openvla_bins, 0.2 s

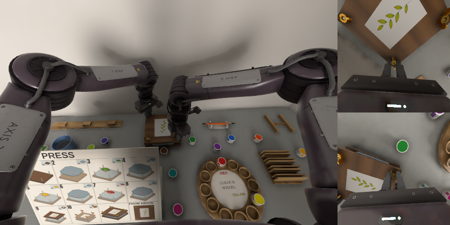R 42 115 615, 0 68 73, 51 63 -59, 13. L -113 14 706, -4 65 76, -71 52 -48, 13. Base. Camera 601, 0 -68 -74

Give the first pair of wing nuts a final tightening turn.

129 128 127 128 153 155 1 127 129 128 135 152 159 0 128 128 128
